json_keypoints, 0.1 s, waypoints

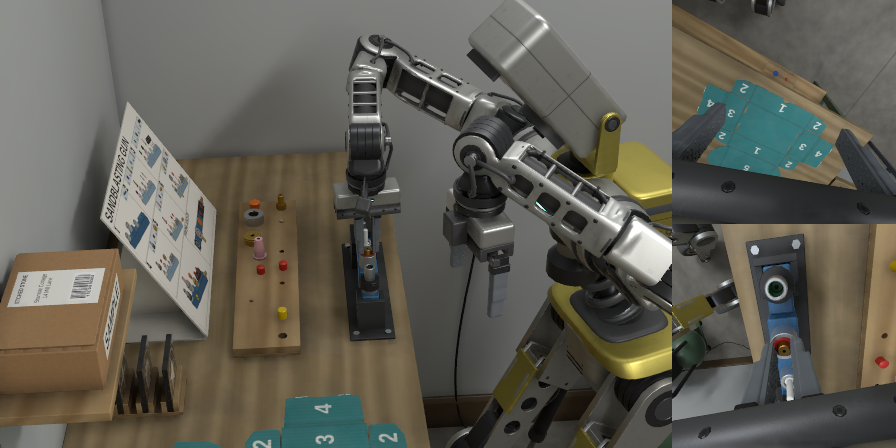R 345 -180 129, 0 0 -100, 99 -17 0, 15. L 350 270 355, 0 0 -100, 0 100 0, 110. Camera 891 1368 1244, -25 -80 -55, -95 32 -3
{"right": {"points": [345.0, -180.2, 249.4, 327.6, -176.7, 129.4, 362.0, -182.6, 129.3]}, "left": {"points": [349.8, 269.9, 475.1, 349.8, 334.9, 355.1, 349.8, 204.9, 355.1]}}

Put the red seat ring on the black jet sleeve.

{"right": {"points": [345.4, -179.4, 241.4, 327.7, -176.5, 121.4, 362.0, -182.7, 121.3]}, "left": {"points": [349.9, 269.4, 474.2, 349.8, 334.4, 354.2, 349.9, 204.4, 354.2]}}
